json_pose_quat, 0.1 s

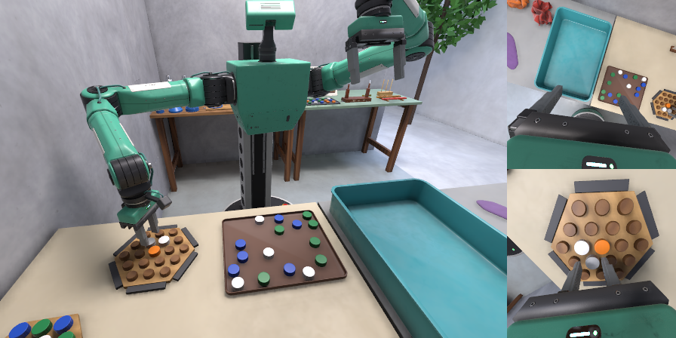R 535 -529 828, 0 0 -100, 86 -51 0, 39. L 620 58 1230, 39 1 -92, -4 -100 -3, 110. Base. Camera 1081 -391 1313, -83 26 -50, 30 95 -1
{"right": {"position": [0.535, -0.529, 0.828], "rotation": [0.001, -0.870, -0.493, 0.001], "gripper": 0.039}, "left": {"position": [0.620, 0.058, 1.230], "rotation": [0.010, -0.980, 0.020, -0.197], "gripper": 0.110}, "base": [0.000, 0.000, 0.000]}

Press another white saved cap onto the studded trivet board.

{"right": {"position": [0.552, -0.491, 0.841], "rotation": [0.003, -0.870, -0.493, 0.002], "gripper": 0.041}}
